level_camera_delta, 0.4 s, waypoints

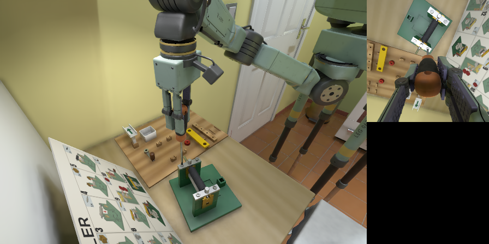R -10 247 321, 0 100 0, -55 0 -83, 31. Base. Camera 532, -1 62 78, 100 1 0

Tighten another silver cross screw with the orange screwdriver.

R500504500501444501469 B500500500
